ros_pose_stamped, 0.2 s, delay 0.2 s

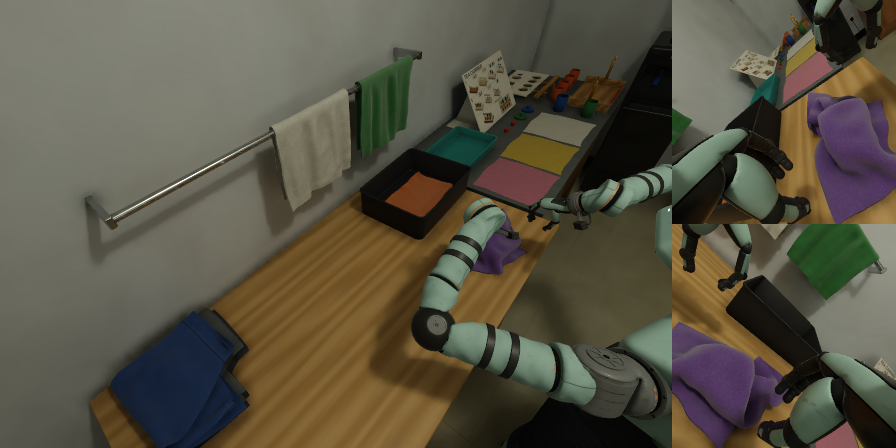R 548 -37 923, 14 3 -99, 97 21 14, 32, tips 12 17 105, 18 61 106, 3 61 106. L 585 165 923, 6 -4 -100, -82 57 -7, 32, tips 13 -17 105, 18 -61 105, 3 -62 105. Base. Camera 67 730 1644, 70 -21 -68, -36 -93 -9
right_pose: {position: {x: 0.5483, y: -0.0366, z: 0.9229}, orientation: {x: 0.625, y: 0.777, z: 0.054, w: 0.044}}
right_gripper: {position: 0.0316}
right_thumb: {thumb_x: 0.0124, thumb_y: 0.0172, thumb_z: 0.1045}
right_index: {index_x: 0.0177, index_y: 0.0615, index_z: 0.1055}
right_middle: {middle_x: 0.0033, middle_y: 0.0614, middle_z: 0.1056}
left_pose: {position: {x: 0.5846, y: 0.1653, z: 0.9232}, orientation: {x: -0.463, y: 0.886, z: -0.029, w: 0.017}}
left_gripper: {position: 0.0319}
left_thumb: {thumb_x: 0.0128, thumb_y: -0.0171, thumb_z: 0.1046}
left_index: {index_x: 0.0177, index_y: -0.0613, index_z: 0.1054}
left_middle: {middle_x: 0.0031, middle_y: -0.0617, middle_z: 0.1054}
base: {forward: 0.0000, left: 0.0000, turn_left: 0.000}

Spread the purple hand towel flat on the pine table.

right_pose: {position: {x: 0.5378, y: -0.0330, z: 0.8691}, orientation: {x: 0.620, y: 0.781, z: 0.054, w: 0.044}}
right_thumb: {thumb_x: 0.0123, thumb_y: 0.0172, thumb_z: 0.1048}
right_index: {index_x: 0.0176, index_y: 0.0615, index_z: 0.1057}
right_middle: {middle_x: 0.0033, middle_y: 0.0613, middle_z: 0.1056}
left_pose: {position: {x: 0.5888, y: 0.1657, z: 0.8693}, orientation: {x: -0.423, y: 0.906, z: -0.030, w: 0.014}}
left_gripper: {position: 0.0323}
left_thumb: {thumb_x: 0.0129, thumb_y: -0.0168, thumb_z: 0.1047}
left_index: {index_x: 0.0177, index_y: -0.0615, index_z: 0.1054}
left_middle: {middle_x: 0.0031, middle_y: -0.0619, middle_z: 0.1054}
